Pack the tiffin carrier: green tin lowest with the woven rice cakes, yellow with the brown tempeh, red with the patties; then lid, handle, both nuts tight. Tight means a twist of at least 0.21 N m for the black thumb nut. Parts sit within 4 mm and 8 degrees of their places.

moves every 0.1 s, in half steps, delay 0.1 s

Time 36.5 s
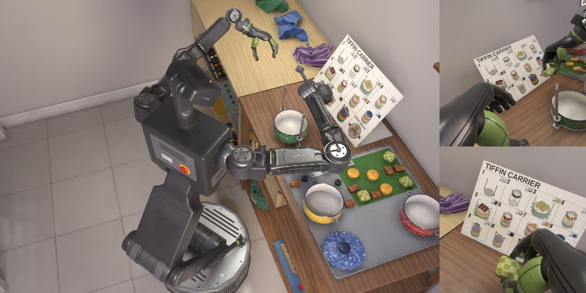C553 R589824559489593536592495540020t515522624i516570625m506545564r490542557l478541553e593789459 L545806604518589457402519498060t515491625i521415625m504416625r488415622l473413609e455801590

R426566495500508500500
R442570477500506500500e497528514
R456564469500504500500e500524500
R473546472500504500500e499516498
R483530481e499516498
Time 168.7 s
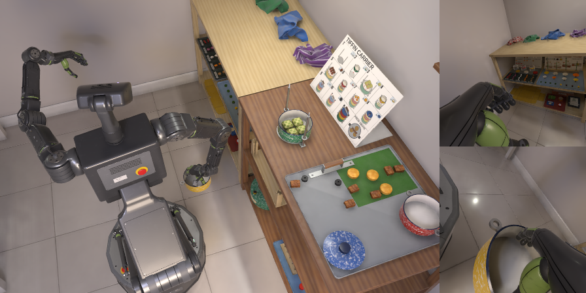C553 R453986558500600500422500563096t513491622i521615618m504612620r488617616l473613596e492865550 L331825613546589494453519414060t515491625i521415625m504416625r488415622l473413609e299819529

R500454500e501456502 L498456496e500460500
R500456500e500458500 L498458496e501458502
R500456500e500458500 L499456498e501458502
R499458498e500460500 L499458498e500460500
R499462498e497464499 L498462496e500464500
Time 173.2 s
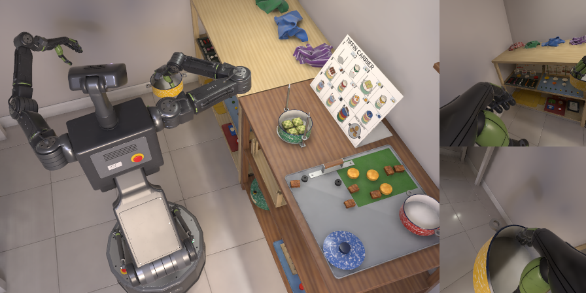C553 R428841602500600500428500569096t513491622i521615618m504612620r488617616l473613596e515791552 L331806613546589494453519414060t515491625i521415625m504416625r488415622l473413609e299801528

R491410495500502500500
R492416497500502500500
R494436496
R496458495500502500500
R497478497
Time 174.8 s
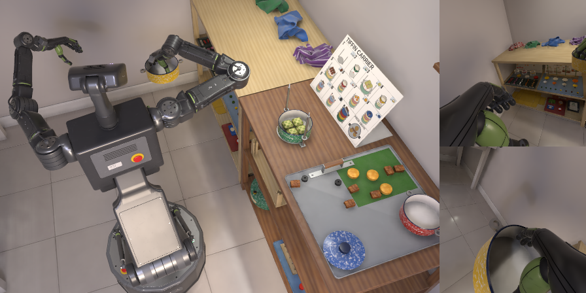C553 R426820601500600500430500572096t513491622i521615618m504612620r488617616l473613596e513787555 L331806613546589494453519414060t515491625i521415625m504416625r488415622l473413609e299801528

R446474491500506500500 L445498469500494500500
R429466491500508500500 L427498457500492500500
R418462492502508499500 L415498449500490500500
R414462491502508499500 L410496447500488500500
R412464492502510499500e420450556 L407496446500488500500
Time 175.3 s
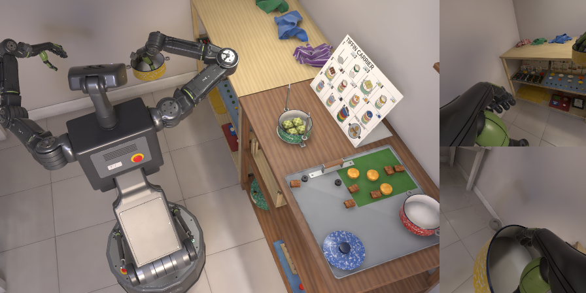C553 R409812599500600500435500576096t513491622i521616618m504612620r488617616l473613596e502780567 L313806604546589498460519410060t515491625i521415625m504416625r488415622l473413609e290803520

R414466491500510500500e416448547 L409498445500488500500
R413468490500510500500 L409498445499488498500
R411470490502510499500 L410498447499488498500
R411470490503510501500 L416496451500490500500
R412472492503508501500 L427498457500492500500e479488467
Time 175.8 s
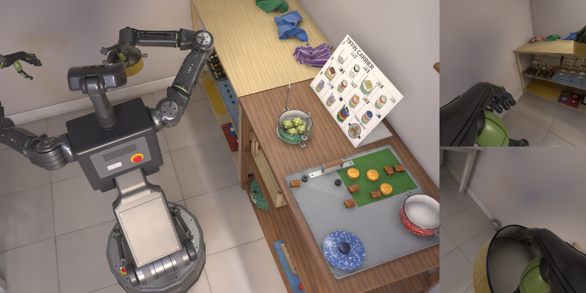C553 R384805597500600500442500582096t513491622i521616618m504612620r488617616l473613596e479767579 L288806591547588504471519406060t515491625i521415625m504416625r488415622l473413609e280805506

R412474492503508501500 L449496467500494500500
R412478492500510500500e401468508 L469496478
R414480491500510500500e402470501 L489496490501498502500
R414480491503510501500e403476496 L498496496
R411482490503510501500e400482491
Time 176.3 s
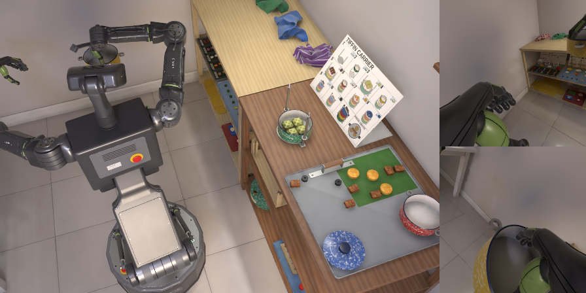C553 R360799595501600500449500586096t513491622i521616618m504612620r488617616l473613596e452758583 L278806585546589506475520405060t515491625i521415625m504416625r488415622l473413609e276803500

R411484490501510502500e402488485
R418486492501508502500e409492480
R427488492503508501500e419496478
R447492494503506501500e437498481
R468494496501504502500
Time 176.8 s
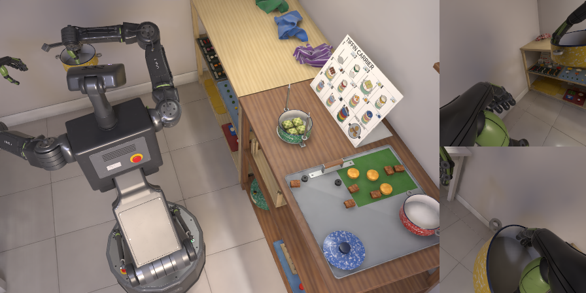C553 R337797592501600501457500590096t513491622i521616618m504612620r488617616l473613596e427755578 L278806585546589506475519405060t515491625i521415625m504416625r488415622l473413609e276803500

R487494499
hold
hold
hold
hold
hold
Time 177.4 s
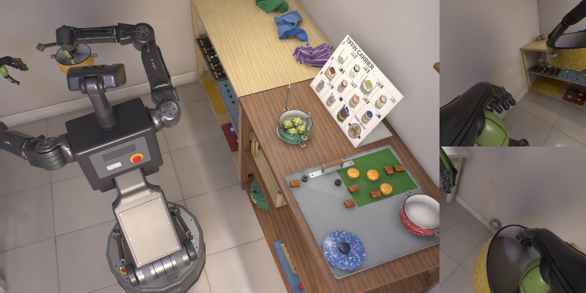C553 R334796592500600501458499591096t513491622i521616618m504612620r488617616l473613596e422755577 L278806585546589506475519405060t515491625i521415625m504416625r488415622l473413609e276803500

R506498498 L506498498
R506498499 L508498499
R506496499
hold
hold
hold
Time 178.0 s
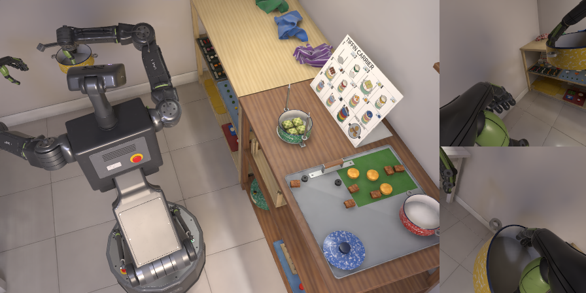C553 R334796592500600501458499591096t513491622i521616618m504612620r488617616l473613596e423755577 L278806585546589506475519405060t515491625i521415625m504416625r488415622l473413609e276804500

B500499498
B500496493
B499492485
L506496499498500501500 B498488476
B497484468
B497480460
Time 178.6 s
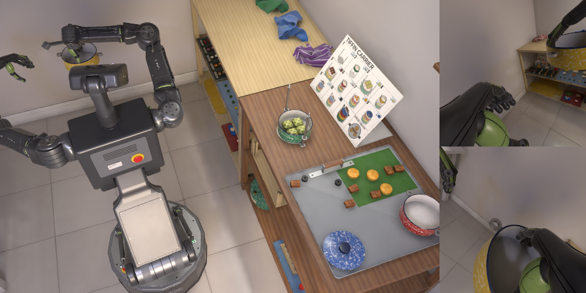C553 R341796596500600501462499592096t513491622i521616618m504612620r488617616l473613596e430755577 L285806591546588503471519406060t515491625i521415625m504416625r488415622l473413609e280803506

B497477453
B496474447
B495470441
B494467435
B493465429
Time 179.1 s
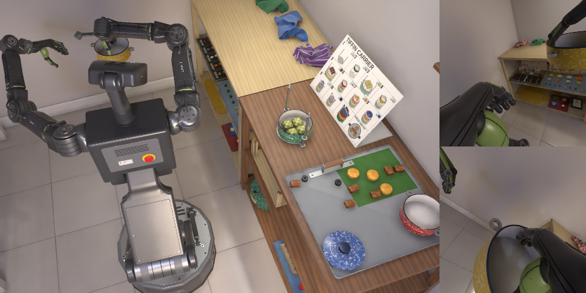C553 R381796609500600501482499598096t513491622i521616618m504612620r488617616l473613596e469755571 L326806615546589493452519414060t515491625i521415625m504416625r488415622l473413609e306803537

B493463426
L503496497 B493462423
B493460420
B492459418
B492459417
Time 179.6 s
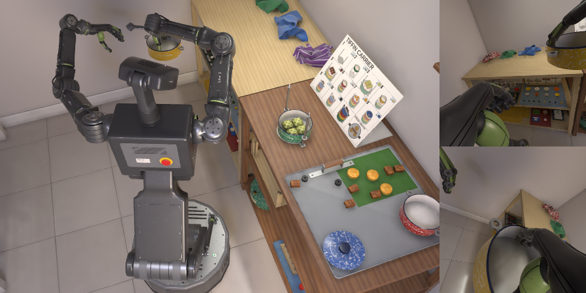C553 R434796613500600501507499600096t513491622i521616618m504612620r488617616l473613596e504755556 L382806634543589482432519429060t515491625i521415625m504416625r488415622l473413609e339803560

B492459417
B492459417
B492459418
B492461421
B493463425
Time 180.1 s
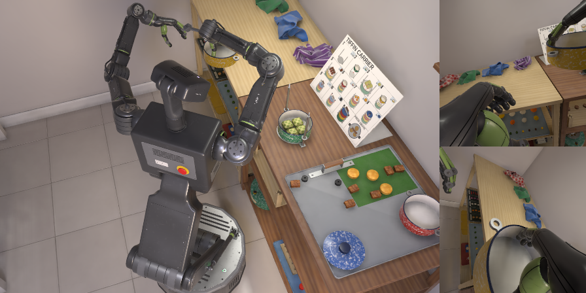C553 R496796599500600501538499593096t513491622i521616618m504612620r488617616l473613596e545755524 L453806635535589470413519454060t515491625i521415625m504416625r488415622l473413609e389803579

B493465429
B494466432
B495469438
B496472444
B496475450
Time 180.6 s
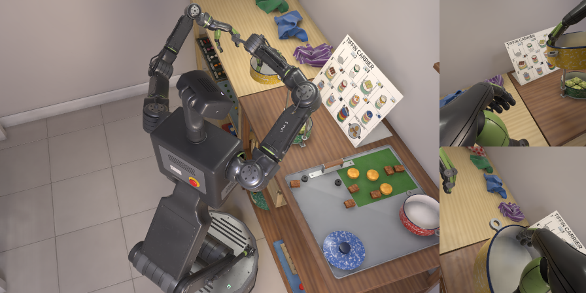C553 R543796574500600501561499579096t513491622i521616618m504612620r488617616l473613596e571755488 L510806620526589462404519478060t515491625i521415625m504416625r488415622l473413609e434803582

B496479457
B497483465
B498486473
B499490481
B499495489
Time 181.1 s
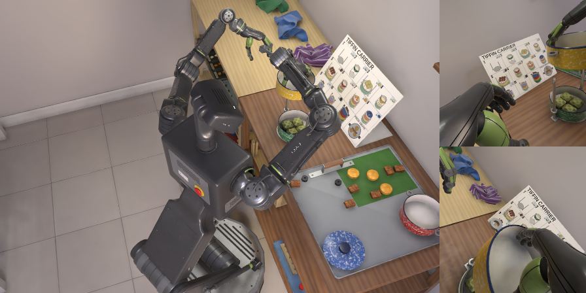C553 R567796552501600501573499569096t513491622i521616618m504612620r488617616l473613596e581755463 L542806603519589458402519494060t515491625i521415625m504416625r488415622l473413609e462803578

hold
hold
hold
hold
hold
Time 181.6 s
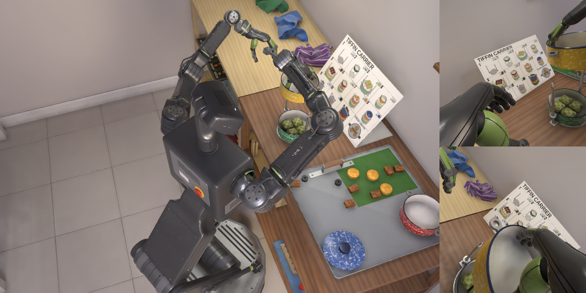C553 R568796551501600500573499568096t513491622i521616618m504612620r488617616l473613596e581755462 L544806602519589458402519495060t515491625i521415625m504416625r488415622l473413609e463803578

R507508495
R512522497
R514526498
R513520499500502500500
R506510498
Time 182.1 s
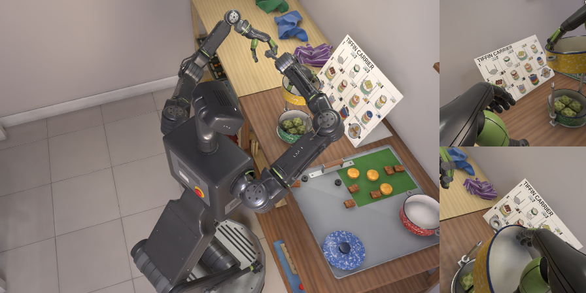C553 R571800551501600500573499568096t513491622i521616618m504612620r488617616l473613596e583757462 L545806602519589458402519495060t515491625i521415625m504416625r488415622l473413609e463803578

hold
hold
R500496496
hold
hold
hold
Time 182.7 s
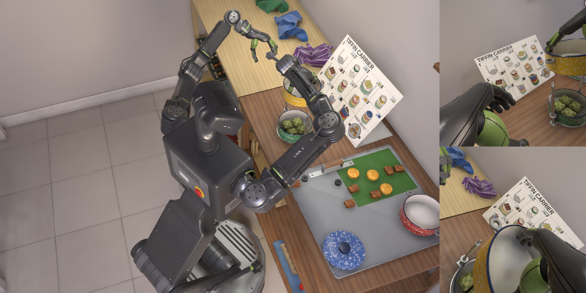C553 R572802551501600500574499567096t513491622i521616618m504612620r488617616l473613596e584758462 L545806602519589458402519495060t515491625i521415625m504416625r488415622l473413609e463803578

R498510496498500496500
R497526497498500494500
R497544497
R499554498
R501548497e507522506
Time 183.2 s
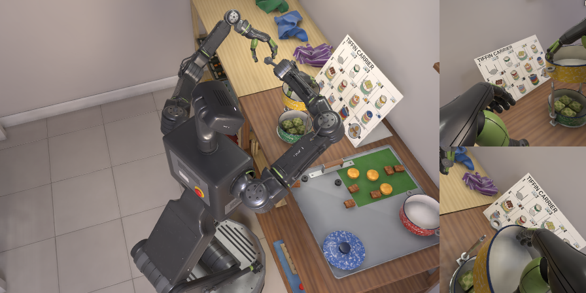C553 R571810551503600499574498567096t513491622i521616618m504612620r488617616l473613596e584760463 L544806602519589458402519495060t515491625i521415625m504416625r488415622l473413609e463803578

R500536496e503512503
R500516496 L498496496
hold
hold
hold
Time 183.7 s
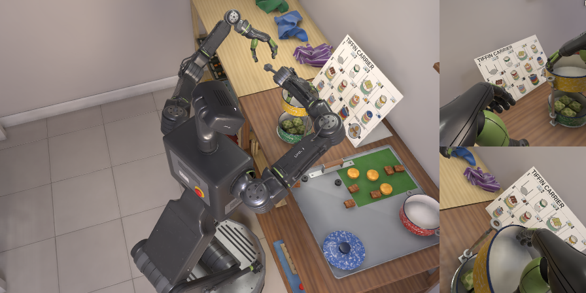C553 R571817551503600499574498567096t513491622i521616618m504612620r488617616l473613596e585763463 L544806602519589458402519495060t515491625i521415625m504416625r488415622l473413609e463803578

hold
R498504494501502497500
R495510493502504495500
R494518496
R497520497
R498514496
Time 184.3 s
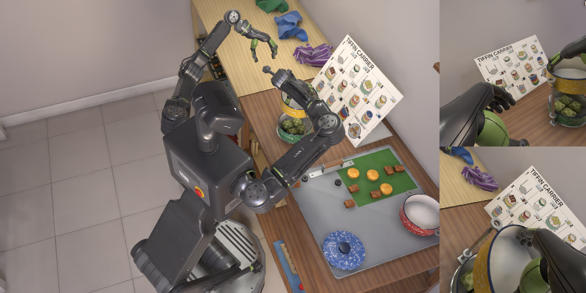C553 R571820551505600500575496566096t513491622i521616618m504612620r488617616l473613595e585765464 L544806602519589458402519495060t515491625i521415625m504416625r488415622l473413609e463803578

hold
hold
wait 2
R498486496
R498474496
R499468498
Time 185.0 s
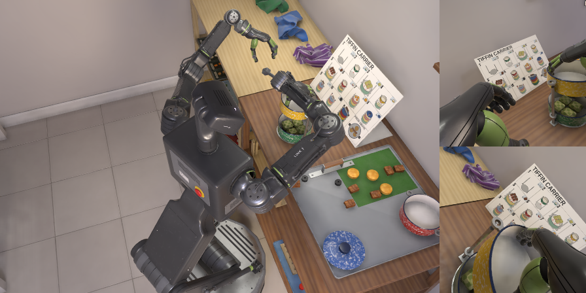C553 R571820551505600500575496566096t513491622i520616618m504612620r488617616l473614595e585764464 L545806602519589458402519495060t515491625i521415625m504416625r488415622l473413609e463803578

R498472496
R498482496
hold
R501496497
hold
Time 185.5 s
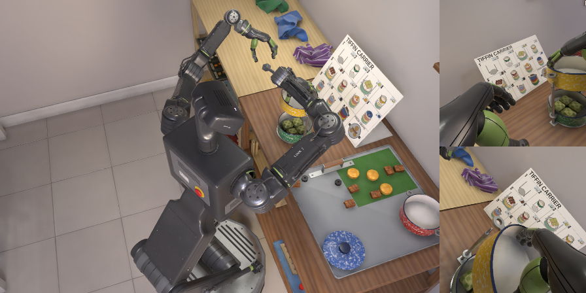C553 R571816551505600500575496566096t513491622i521616618m504612620r488617616l473614595e585763464 L544806602519589458402519495060t515491625i521415625m504416625r488415622l473413609e463803578

hold
R500498496497500497500
R498498496493498494500
R498500496490496491500
R498502496487494490500
R498508496491496493500
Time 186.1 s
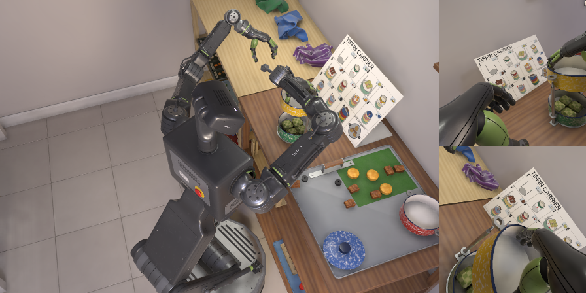C553 R571816551510599494573497568096t513491622i521616618m504612620r488617616l473614595e583762466 L544806602519589458402519495060t515491625i521415625m504416625r488415622l473413609e463803578

R498516496496498495500
R500522496e497506508
R500520496e498506505
hold
hold
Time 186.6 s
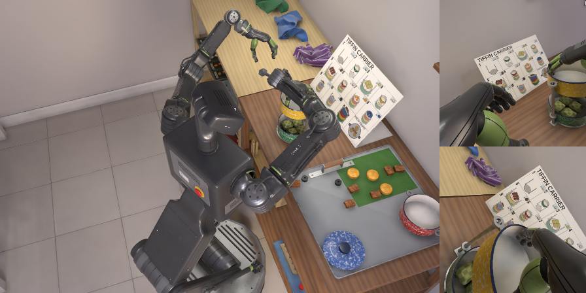C553 R571821550513599491572497569096t513491622i521616618m504612620r488617616l473614595e582763468 L545806602519589458402519495060t515491625i521415625m504416625r488415622l473413609e463803578

R501496497
hold
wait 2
R498496496500504500500
R499496498500506500500
R499496498500506500500
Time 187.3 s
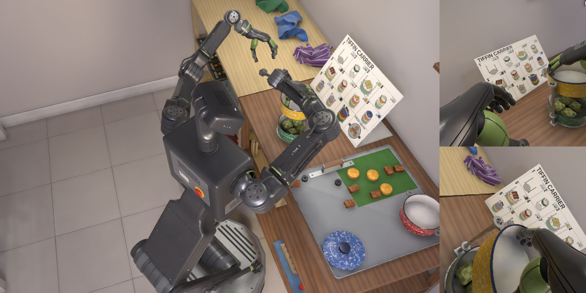C553 R571821550512599491574497568096t513491622i521616618m504612620r488617616l473614595e582764468 L545806602519589458402519495060t515491625i521415625m504416625r488415622l473413609e463803578

R499498498500506500500
hold
R498496496500502500500
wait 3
R499504498499504498500
R499510498
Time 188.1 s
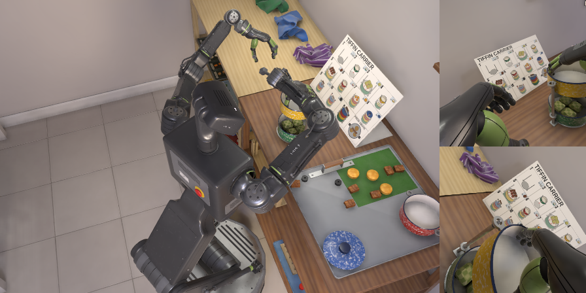C553 R571821551512599490576497565096t513491622i521616618m505612620r488617616l473614595e581764469 L545806602519589458402519495060t515491625i521415625m504416625r488415622l473413609e463803578

R499514498
R501514497502502499500
R500514496
hold
hold
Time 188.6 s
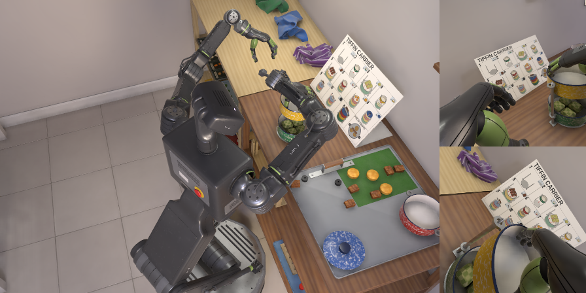C553 R571824551513599491577496564096t511490621i520616618m504611620r488617616l473614595e580765470 L544806602519589458402519495060t515491625i521415625m504416625r488415622l473413609e464803578

hold
hold
hold
hold
R498498496
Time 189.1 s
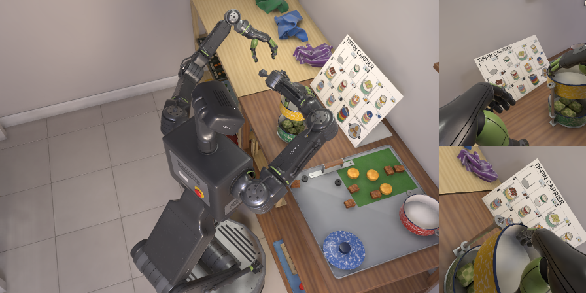C553 R571824551513599490577496564096t511490621i520616618m504611620r488616616l473614595e580765470 L545806602519589458402519495060t515491625i521415625m504416625r488415622l473413609e464803578

R498490496
R498482496
R498478496
hold
hold
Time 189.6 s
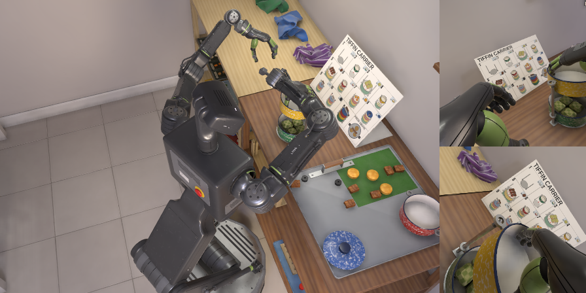C553 R571822551512599490577497564096t512490621i521616618m504611620r488616616l473614595e580764469 L545806602519589458402519495060t515491625i521415625m504416625r488415622l473413609e463803578

R501496497
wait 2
R501498497498502496500
R501500497495504493500
R501506497495504493500
R498514496
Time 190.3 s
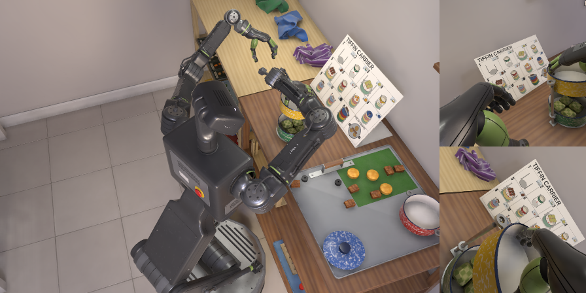C553 R571822551515598488578496563096t512489621i521616618m505611620r488616616l473614595e579764471 L544806602519589458402519495060t515491625i521415625m504416625r488415622l473413609e463803578

R498518496499502498500
R498516496e496504506
R498512496
hold
hold
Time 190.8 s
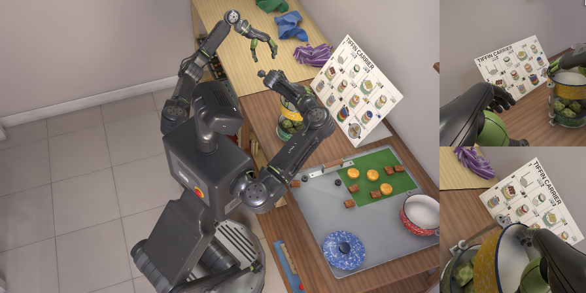C553 R571825551517598487578494562096t511489621i520616618m504611620r488616616l473614595e578765472 L544806602519589458402519495060t515491625i521415625m504416625r488415622l473413609e464803578

hold
hold
R500498496
R498490496
R498484496
R498480496
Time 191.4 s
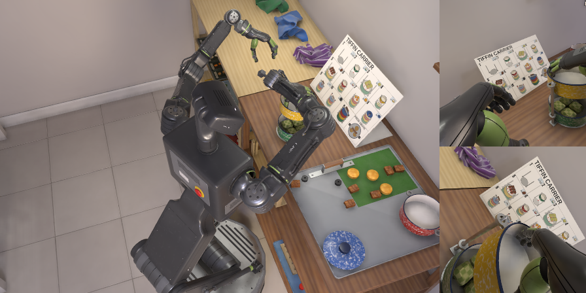C553 R571824551516598487578495562096t511489621i521616618m504611620r488616616l473614595e578765472 L545806602519589458402519495060t515491625i521415625m504416625r488415622l473413609e464803578

R498484496
hold
hold
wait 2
R499500498498502496500
R501502497495504493500
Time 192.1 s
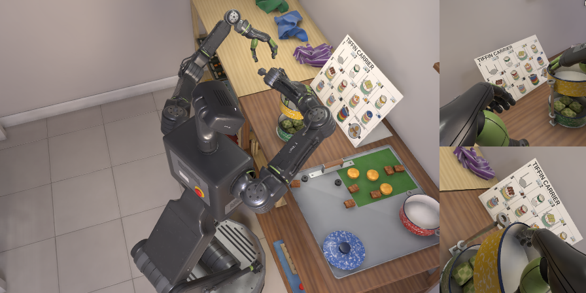C553 R571823551517598487578495562096t512489621i521616618m504611620r488616616l473614595e578764472 L545806602519589458402519495060t515491625i521415625m504416625r488415622l473413609e463803578

R501508497
R500514496497504497500e497518512
R500516496e502526510
R501516497e504522505
Re503516503
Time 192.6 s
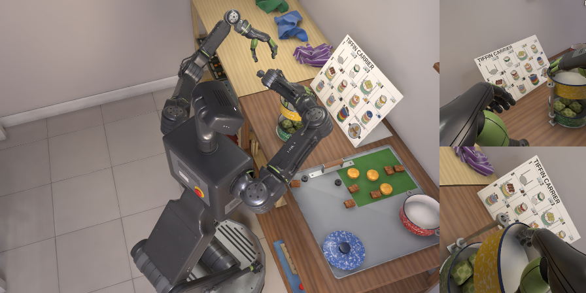C553 R571825550520597484579494561096t511489621i520616618m504611620r488616616l473614595e577766474 L544806602519589458402519495060t515491625i521415625m504416625r488415622l473413609e463803578

R500514496498500501500
hold
hold
hold
hold
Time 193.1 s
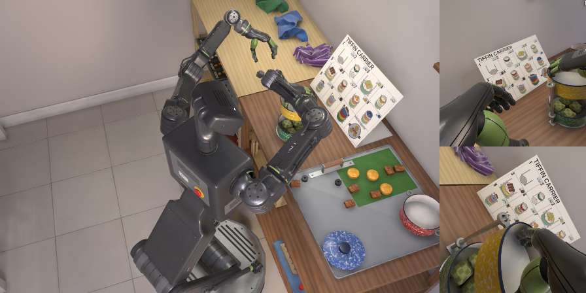C553 R571826551520597484579494561096t511489621i521616618m503611620r488616616l473614595e577768474 L544806602519589458402519495060t515491625i521415625m504416625r488415622l473413609e464803578

R500502496
R500494496
R500486496
R498482496
R498484496
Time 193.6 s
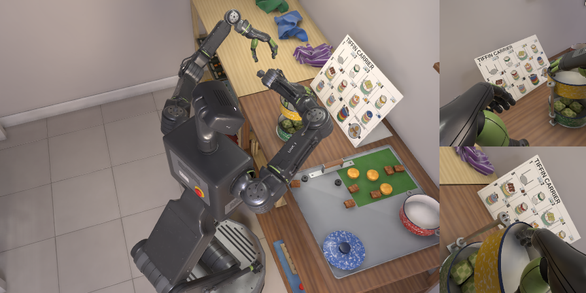C553 R571825550520597483579495561096t511489621i521617618m504611620r488616616l473613596e578767474 L545806602519589458402519495060t515491625i521415625m504416625r488415622l473413609e464803578

hold
hold
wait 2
R500498496498498501500
R500500496496494502500
R500500496494494501500
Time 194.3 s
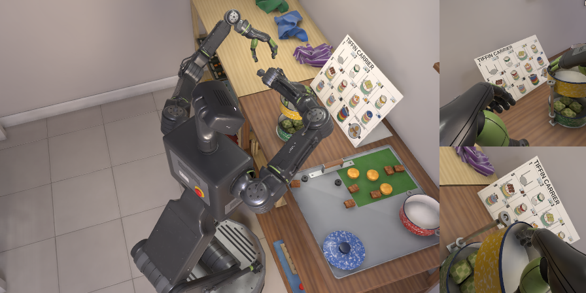C553 R571824550519597482578496562096t512489621i521617618m504611620r488616616l473613596e578767473 L544806602519589458402519495060t515491625i521415625m504416625r488415622l473413609e463803578

R498500496494494501500
hold
hold
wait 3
R501504497
R501512497
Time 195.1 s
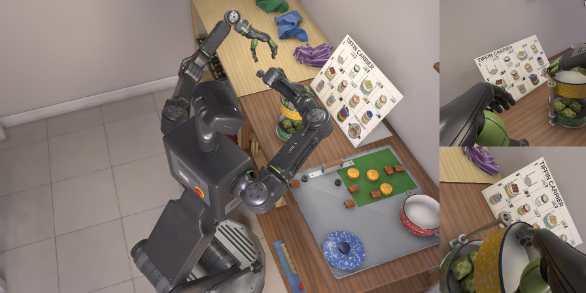C553 R571824550519596480576498565096t512489621i521617618m504611620r488616616l473613596e578767474 L545806602519589458402519495060t515491625i521415625m504416625r488415622l473413609e463803578

R500514496
R500512496
hold
hold
hold
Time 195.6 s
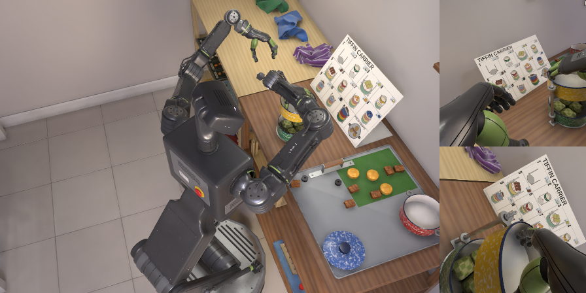C553 R572828550519596480576498565096t512489621i521617618m504611620r488616616l473613596e578769474 L545806602519589458402519495060t515491625i521415625m504416625r488415622l473413609e463803578

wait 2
R499510498
R499526498
R500542496
R500552496
R500556496e499528509
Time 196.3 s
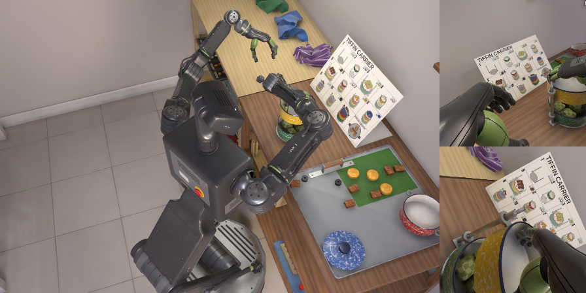C553 R572833550519596480576498565096t512489621i521617618m504611620r488616616l473613596e579772475 L544806602519589458402519495060t515491625i521415625m504416625r488415622l473413609e463803578

R498554496e501536508
R498542496502498499500e505542507
R499530498e504536505
R501522497
R500516496
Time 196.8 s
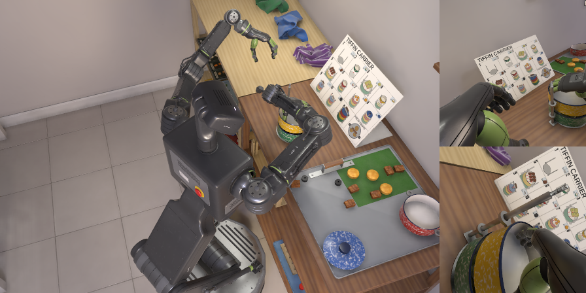C553 R571846550520596481576498565096t512489621i521617618m504611620r488616616l473613596e580781476 L545806602519589458402519495060t515491625i521415625m504416625r488415622l473413609e463803578

R498508496
hold
hold
R501500497m500504499r499503499
Rt502490497i498498502m500488500r499497501l499501499
Rt498494499i496493504m500454490r499467501l500484508
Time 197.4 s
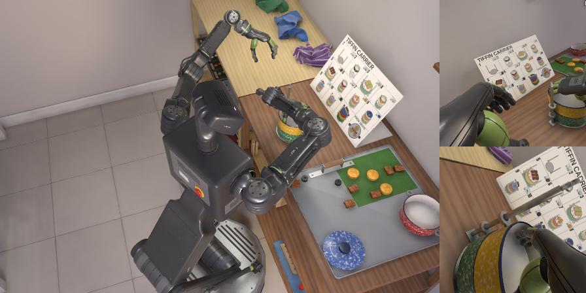C553 R572849550520596481576497565096t512489621i521617618m504611620r488615616l473613596e580783476 L544806602519589458402519495060t515491625i521415625m504416625r488415622l473413609e463803578

Rt501498501i495488506m501438468r501431478l503447506
Rt501503502m502450457r502433453l506430479
Rt503504502i498495502m502478470r504462454l506447456
Rt504504502m501495487r502491475l504479462
Rt505503501m500498493l501498481
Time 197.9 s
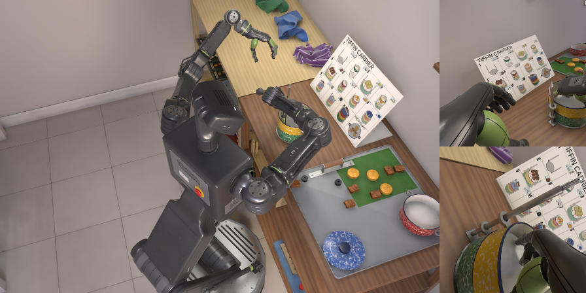C553 R571849550519596481576498565073t512487622i515606624m506545580r490540573l478539571e580783476 L544806602519589458402519495060t515491625i521415625m504416625r488415622l473413609e463803578

Rt505502501m500499495r500500495
Rt505501501l500500497
Rt505501501r500500498l500500498
Rt505501501r500500499
Rt505501500
